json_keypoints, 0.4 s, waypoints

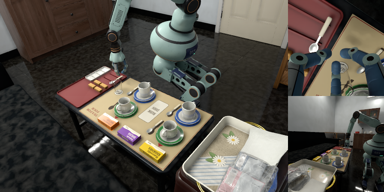R -219 -443 518, 0 -1 -100, 100 -2 0, 19, tips 0 -17 146, 15 9 146, -15 9 147. Base. Camera 741 -1175 1240, -57 55 -62, 74 67 -8
{"arm": {"points": [-218.8, -442.7, 637.7, -237.9, -443.0, 517.7, -199.2, -443.9, 517.8], "thumb": [0.0, -17.5, 146.3], "index": [14.9, 8.7, 146.4], "middle": [-15.0, 8.8, 146.7]}, "base": [0.0, 0.0, 0.000]}

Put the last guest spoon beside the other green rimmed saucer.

{"arm": {"points": [-257.0, -440.0, 613.7, -276.9, -441.3, 493.8, -238.2, -441.2, 493.6], "thumb": [0.0, -17.4, 146.8], "index": [14.7, 8.4, 145.9], "middle": [-15.3, 9.0, 146.8]}, "base": [0.5, -0.2, 0.000]}
